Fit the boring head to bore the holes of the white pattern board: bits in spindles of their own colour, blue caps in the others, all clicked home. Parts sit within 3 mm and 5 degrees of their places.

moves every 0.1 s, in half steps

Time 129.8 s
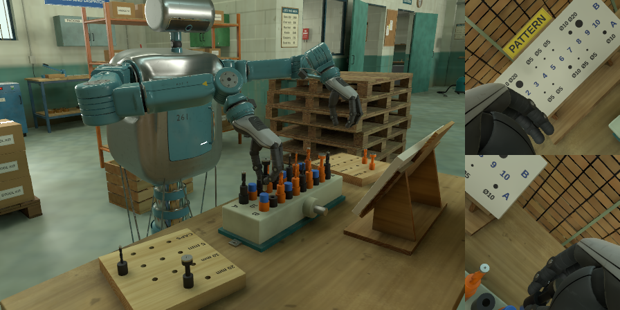C516 R513567448500600500571500429010t516534623i524559625m506560624e422524452 L580553528500600500428500570028t515475624i524432625m506432625e563516616

R532518551500494500500 L551512571
R521528533 L544512559
R512528516e510506504 L532508542
R505522507 L520506529
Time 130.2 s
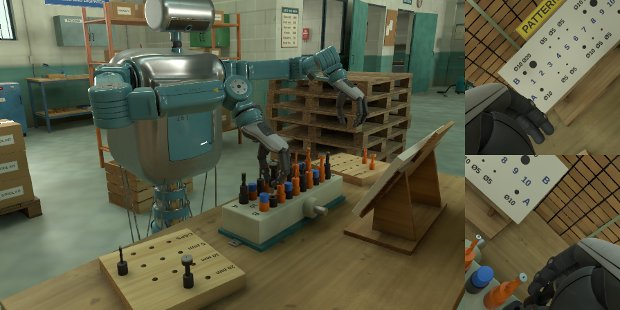C516 R517572455500600500572500431010t516534623i524559625m506560624e428526453 L588555540500600500428500570028t515475624i524432625m506432625e562517628

R501512501 L509502514
hold
hold
L500500500
Rt503518493i497490496m500492496
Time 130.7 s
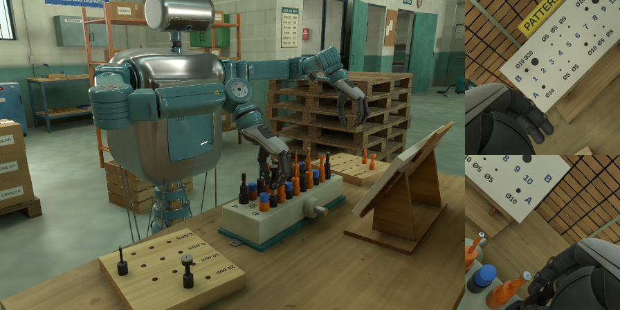C516 R518573455500600500572500431010t516534623i524559625m506560624e428527453 L589555541500600500428500570028t515475624i524432625m506432625e561518630

R500502500t503525490i497487495m499489495
R500504500i497486495m499488495
R500508500t504526489i497485494
R500512500
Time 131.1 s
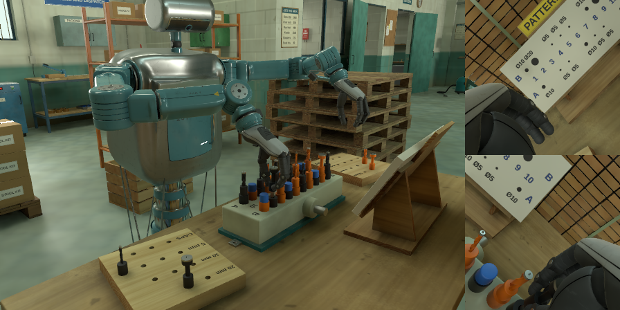C516 R517574455500600500572500431009t516535623i523559625m505560625e428527454 L589555541500600500428500570028t515475624i524432625m506432625e561518630

R500514500t503526489m500488494
R500512500
R500508500
hold
hold
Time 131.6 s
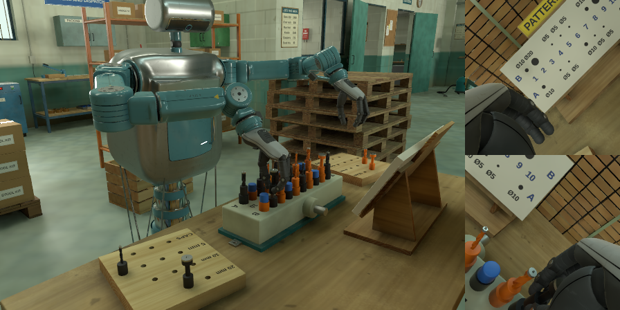C516 R518576455500600500572500431010t516535624i523559625m506559624e428528454 L589555541500600500428500570028t515475624i524432625m506432625e561518630

R500516500
R500526500
R500530500
R497530500
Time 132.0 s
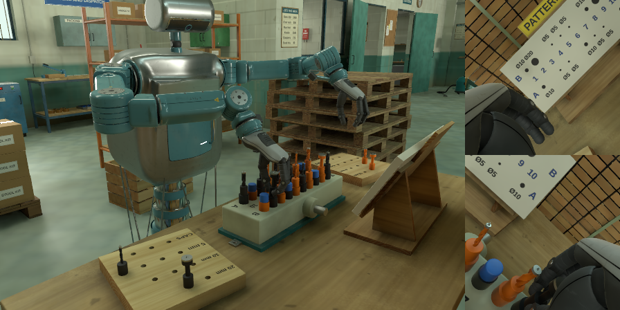C516 R518578455500600500572500431009t516535624i523559625m506559624e428529454 L589555541500600500428500570028t515475624i524432625m506432625e561518630

hold
R499522499i498486495
R499514499
R499506499
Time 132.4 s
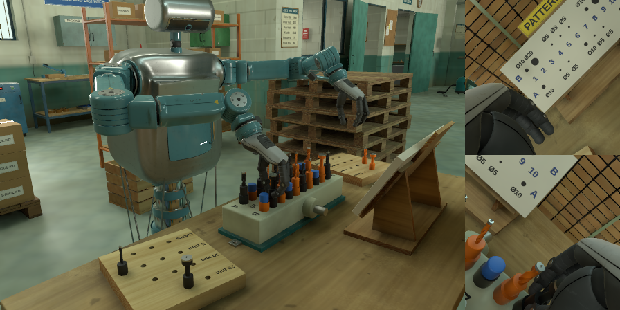C516 R518579455501600500572499431009t516535624i523559625m506559624e428530454 L589555541500600500428500570028t515475624i524432625m506432625e561518630

R499502499
R500498500
R500496500
hold
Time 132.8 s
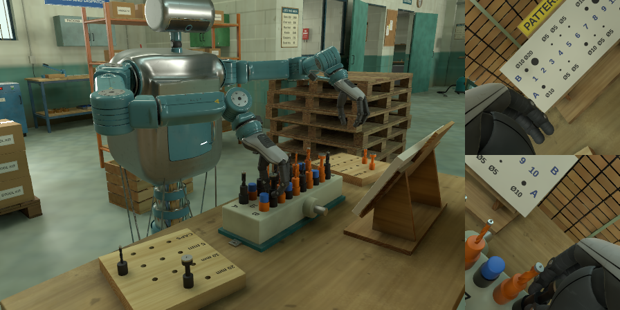C516 R517579455500600500572500431010t516535624i523559625m506560624e428530454 L589555541500600500428500570028t515475624i524432625m506432625e561518630

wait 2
Rt502520492i498489496m500490496
Rt500507498i499496499m500497499
Rt500499500i500501500m500501500
Rt500499500i500501500
R500500500t500499500i500502500m500502500
Rt500498500i500502500m500502500
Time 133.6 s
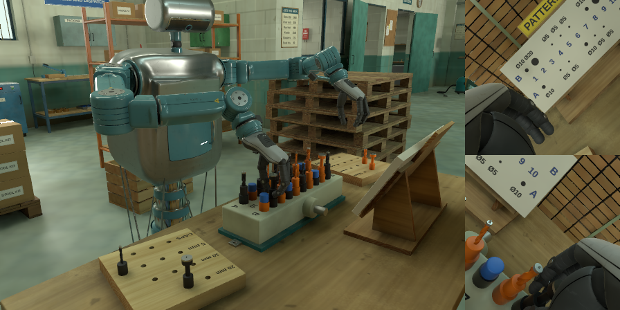C516 R518578455500600500572500430015t516532624i524562626m506562625e428530454 L589555541500600500428500570028t515475624i524432625m506432625e561518630

Rt500495500i500506500m500506500
Rt499493500i500506500m500507500
Rt499495500m500504500
hold
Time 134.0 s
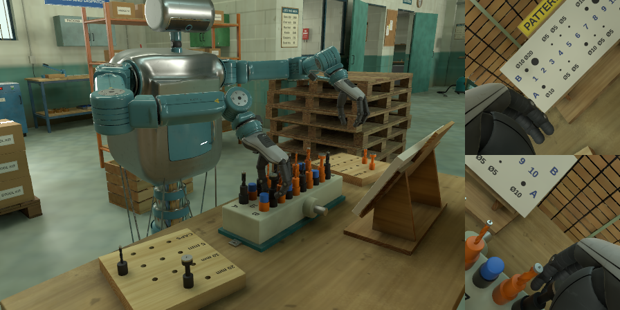C516 R518578455500600500572500431027t515526624i524568626m506568625e428530454 L589555541500600500428500570028t515475624i524432625m506432625e561518630

R500498500m501500500
R500484500
R499464499
R496440496
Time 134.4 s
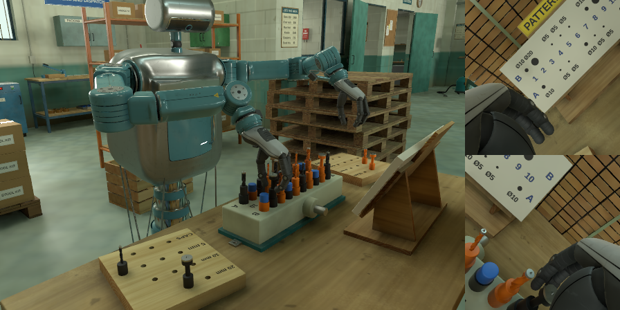C516 R517573455500600500572500431028t515525624i524568626m507568625e428528454 L589555541500600500428500570028t515475624i524432625m506432625e561518630

R490422493e493458493
R478414485e478452491
R465418476
R452434467
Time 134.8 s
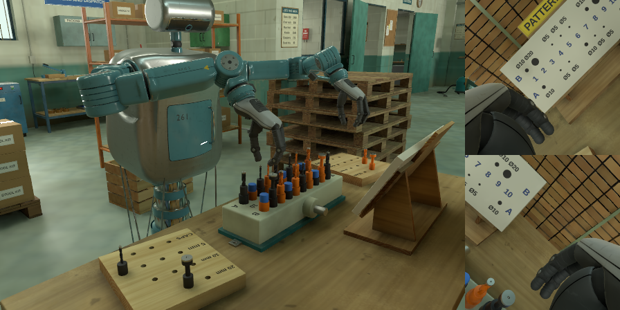C516 R512556451500600500572500431028t515525624i524568626m507568625e424519452 L589555541500600500428500570028t515475624i524432625m506432625e561518630

R439458460
R428482451
R423498448
R430510455
